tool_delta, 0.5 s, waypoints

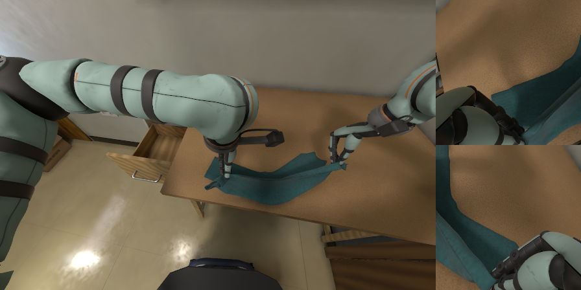R 301 323 194, 3 89 -46, -26 45 85, 0, tips 12 35 106, 23 41 105, 5 45 107. L 16 324 163, 3 89 -46, 7 -46 -88, 0, tips 12 -32 106, 20 -42 106, 3 -43 106. Base. Head 3 34. Camera 1205, -1 79 61, 100 2 0

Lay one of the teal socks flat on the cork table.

R486571526483497500500t503525489i493489495m500489494 L501427526517501500500t502475491i496514493m501508496 B500499500 E499500
